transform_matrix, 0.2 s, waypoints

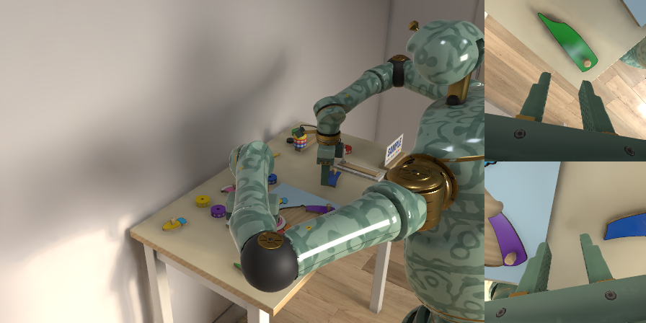R 476 -98 68, 0 0 -100, 42 -91 0, 36. L 420 324 125, 0 0 -100, -86 -50 0, 35. Base. Camera -117 1014 826, 55 -68 -49, -78 -62 -3
right matrix: 0.906 0.423 0.000 0.476 0.423 -0.906 0.002 -0.098 0.001 -0.001 -1.000 0.068; gripper: 0.036
left matrix: 0.504 -0.864 -0.005 0.420 -0.864 -0.504 0.004 0.324 -0.006 0.002 -1.000 0.125; gripper: 0.035
base: 0.000 0.000 0.000

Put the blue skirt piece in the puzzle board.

right matrix: 0.774 0.633 0.004 0.491 0.633 -0.774 -0.007 -0.153 -0.001 0.008 -1.000 0.066
left matrix: 0.504 -0.864 -0.005 0.420 -0.864 -0.504 0.005 0.324 -0.007 0.002 -1.000 0.125
